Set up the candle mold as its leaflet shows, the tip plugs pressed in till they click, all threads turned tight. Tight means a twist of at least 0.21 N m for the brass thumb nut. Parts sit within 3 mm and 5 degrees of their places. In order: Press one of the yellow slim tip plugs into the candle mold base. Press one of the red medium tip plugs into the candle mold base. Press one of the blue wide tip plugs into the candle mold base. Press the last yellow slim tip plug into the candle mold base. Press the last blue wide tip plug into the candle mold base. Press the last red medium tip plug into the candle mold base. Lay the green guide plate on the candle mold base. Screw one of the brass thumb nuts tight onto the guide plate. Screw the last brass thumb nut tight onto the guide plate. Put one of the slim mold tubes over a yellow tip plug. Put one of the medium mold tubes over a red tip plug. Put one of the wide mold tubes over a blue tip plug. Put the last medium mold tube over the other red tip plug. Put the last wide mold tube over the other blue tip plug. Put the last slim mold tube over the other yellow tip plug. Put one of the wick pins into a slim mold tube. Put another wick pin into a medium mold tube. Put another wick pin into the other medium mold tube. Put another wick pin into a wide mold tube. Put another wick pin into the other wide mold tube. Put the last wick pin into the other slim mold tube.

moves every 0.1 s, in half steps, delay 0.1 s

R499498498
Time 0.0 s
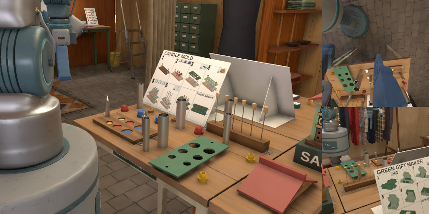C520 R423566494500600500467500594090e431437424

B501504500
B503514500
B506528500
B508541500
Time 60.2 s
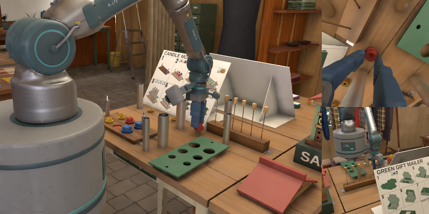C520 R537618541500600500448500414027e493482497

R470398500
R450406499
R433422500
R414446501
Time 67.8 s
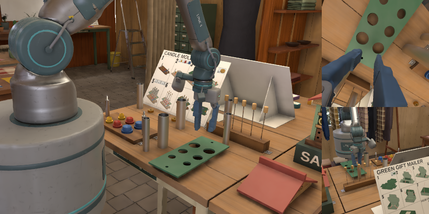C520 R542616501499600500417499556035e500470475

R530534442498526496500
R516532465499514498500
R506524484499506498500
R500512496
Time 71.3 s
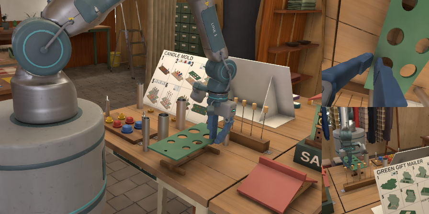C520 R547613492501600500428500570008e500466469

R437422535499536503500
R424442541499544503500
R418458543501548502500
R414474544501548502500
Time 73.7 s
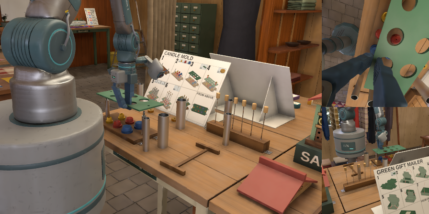C520 R470605534500600500572500569008e455455497

R488496488502502499500
R484498483
R483500481503500501500
R488502486
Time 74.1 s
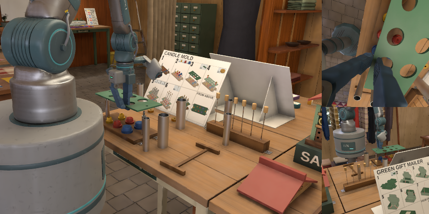C520 R467605532500600500573499568008e453454496

R492504490
R495506493
R496504495
R497502497
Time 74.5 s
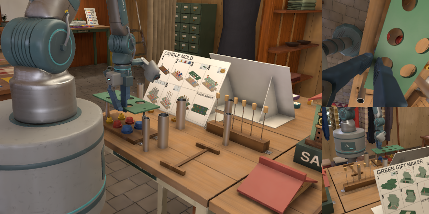C520 R466607530500600501573500568008e454454497

R499502498
R499502498
R499502498
R499502498
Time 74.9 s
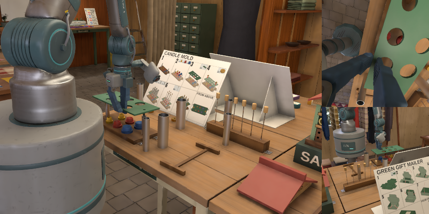C520 R466608530500600501573500568008e454455497

R499502498
hold
hold
hold
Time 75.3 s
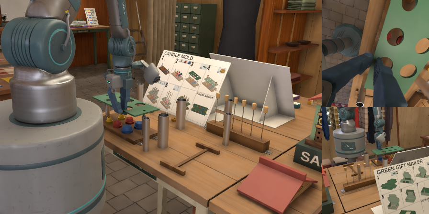C520 R466609530500600501573500569008e454456498

R499502498
R499508498
R499510498
R499510498
R499508498
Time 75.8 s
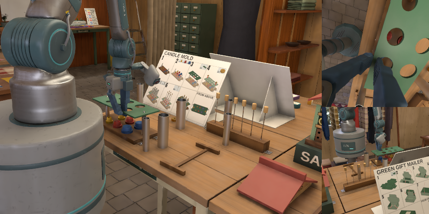C520 R466611530500600501573500569008e455457500

R499506498
R499502498
hold
hold
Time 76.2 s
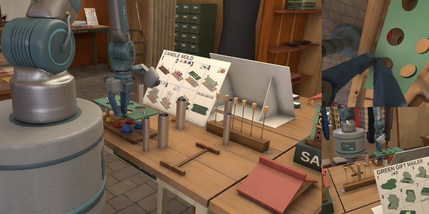C520 R466613530500600501573500569008e455458501

R499498498500500500522
hold
hold
hold
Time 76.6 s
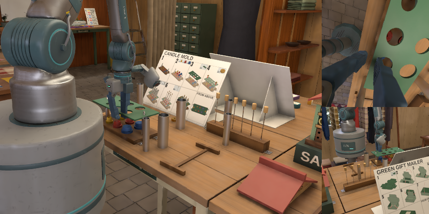C520 R466613531500600501573500569030e455459501

hold
R505490502499500498500
R509480507
R507460506
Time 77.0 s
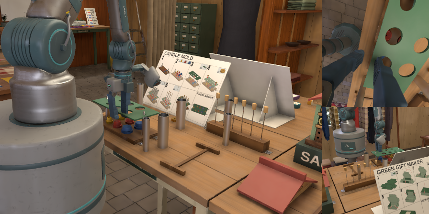C520 R467610532500600500573500569030e455458500

R503446503500498500500
R503450507500488500500
R505464517500474500500
R509476531498458501500
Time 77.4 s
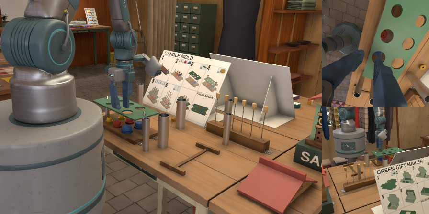C520 R468602534500600500566500575030e453452494

R510484539498448501500
R511490543500442500500
R513494542503440501500
R514498544503438501500
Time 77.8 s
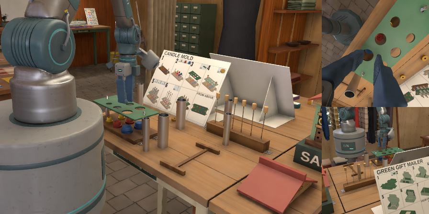C520 R471600544500600500523500597030e453454496

R514500544502438499500
R512502545500438500500
R512504545500438500500
R512504545503438501500
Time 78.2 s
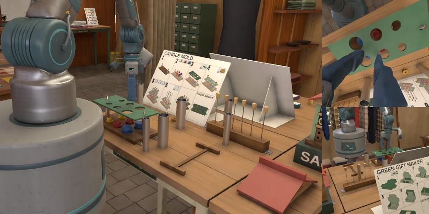C520 R474601553500600499482501598030e455459501

R512504545503440501500
R514504544502440499500
R512506545502438499500
R512508545501438502500
